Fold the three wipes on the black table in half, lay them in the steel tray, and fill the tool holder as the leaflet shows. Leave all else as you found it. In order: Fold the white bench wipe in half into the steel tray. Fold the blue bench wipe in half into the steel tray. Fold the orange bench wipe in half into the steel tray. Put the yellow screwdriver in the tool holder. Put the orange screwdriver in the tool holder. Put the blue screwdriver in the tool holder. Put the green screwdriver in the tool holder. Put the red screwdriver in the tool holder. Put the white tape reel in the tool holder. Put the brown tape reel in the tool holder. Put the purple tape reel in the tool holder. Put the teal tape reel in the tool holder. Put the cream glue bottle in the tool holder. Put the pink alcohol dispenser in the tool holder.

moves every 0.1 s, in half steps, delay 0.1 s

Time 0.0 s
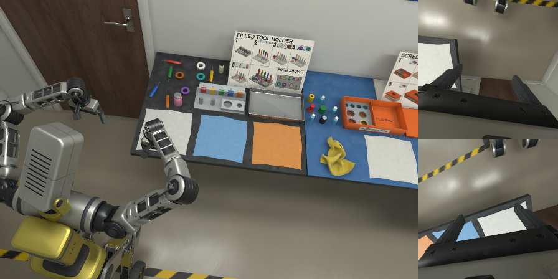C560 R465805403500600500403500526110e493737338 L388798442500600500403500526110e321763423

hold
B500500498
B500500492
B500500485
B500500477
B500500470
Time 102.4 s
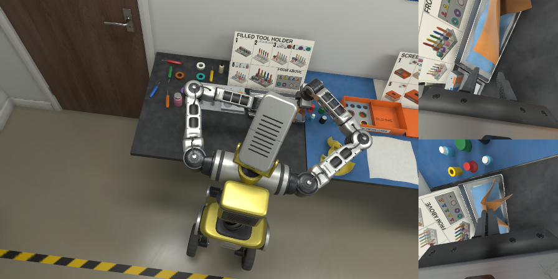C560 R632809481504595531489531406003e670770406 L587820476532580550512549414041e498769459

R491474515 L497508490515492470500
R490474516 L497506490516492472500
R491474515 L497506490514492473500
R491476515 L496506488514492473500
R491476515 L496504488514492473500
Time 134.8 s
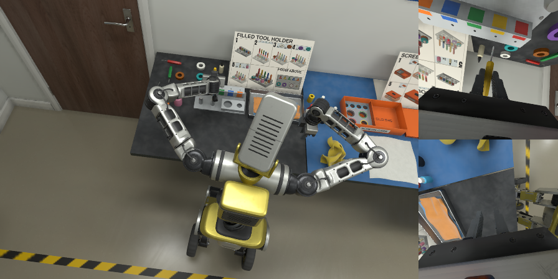C560 R628805431500600500488500401025e681769386 L528814524509558581401500512017e463762445

L502516499
L500510500
hold
hold
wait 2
L500502497503500500500
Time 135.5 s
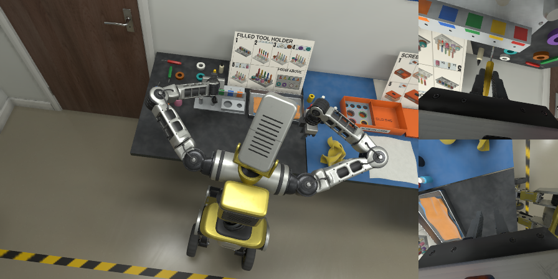C560 R628805431500600500488500401025e681769386 L528817524509558581401500511017e463763446

L500504497
L499506498503500500500
L500506500
L500508500
L500508500
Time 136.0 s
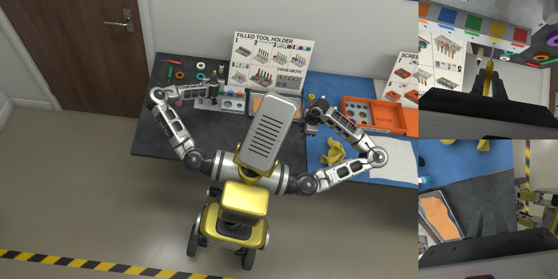C560 R628805431500600500488500401025e681769386 L528818524509556582401499512017e463764446

L500508500
L500508500
L500508500
L500510500
L500510500
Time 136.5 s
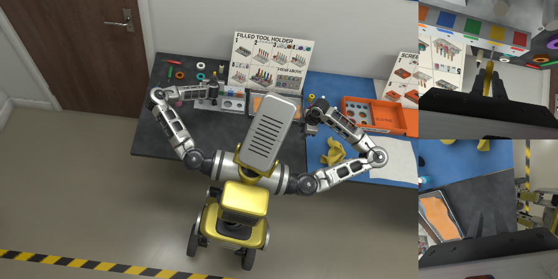C560 R628805431500600500488500401025e681769386 L527820524509556582401500512017e463765446

L500510500
L500508500
L500508500
L500508500
L500508500
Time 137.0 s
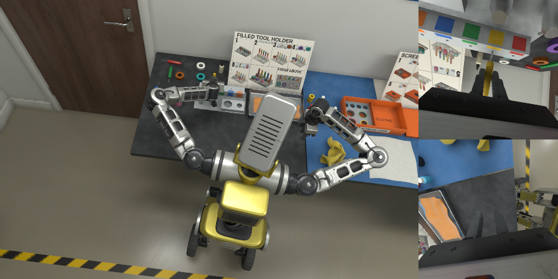C560 R628805431500600500488500401025e681769386 L527823524509556582401500512017e463767447

L500510500
L500510500
L500508500
L500508500
L500508500
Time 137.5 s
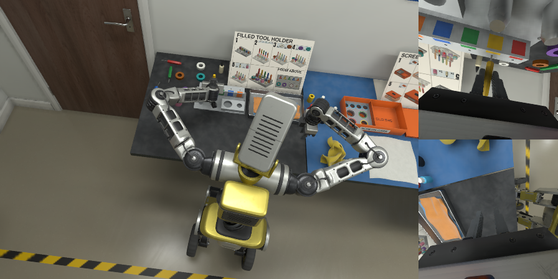C560 R628805431500600500488500401025e681769386 L527825524509556582401499512017e463768447

L500510500
L500510500
L500508500
L500508500
L500506500
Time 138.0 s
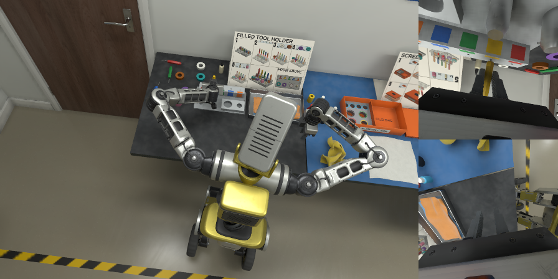C560 R628805431500600500488500401025e681769386 L527828524509556582401499512017e463769448

hold
hold
L500502500
L500504500
L500504500
L500502500498500501515
